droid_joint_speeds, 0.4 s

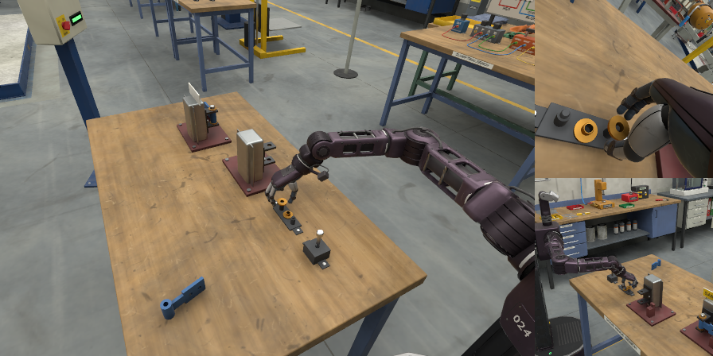R joints 122 94 -124 87 93 -51 -4, 433 -519 40, 1 5 -100, 100 -7 1, 36, tips 13 15 104, 20 64 105, 5 64 105, -9 34 56, -18 32 50. Torso joints 588. Base. Camera 637 127 681, -18 -75 -64, -98 21 3

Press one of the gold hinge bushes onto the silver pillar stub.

[0.00, 0.00, 0.00, 0.00, 0.00, 0.00, 0.00, 0.68, 0.000, 0.013, 0.000, 0.000, -0.015, 0.000, 0.000, -0.015, 0.000, 0.000, 0.000, 0.000, 0.000, 0.000, 0.000, 0.000, 0.000, 0.000, 0.000]
